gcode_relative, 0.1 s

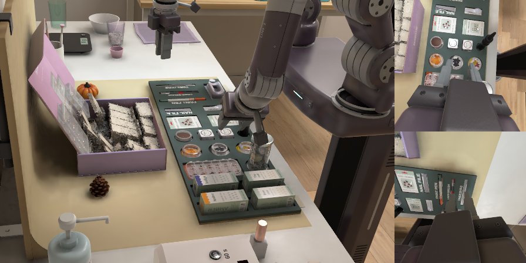R 417 -269 130, 0 0 -100, 30 -95 0, 20. L 322 95 105, 0 -61 -79, -100 7 -5, 40. Base. Camera 694 1006 674, -26 -81 -52, -96 25 9

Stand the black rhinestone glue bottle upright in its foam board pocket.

T2 G91 G1 X9.1 Y11.3 Z2.1 A1.8 B-0.1 C8.8 S40.2
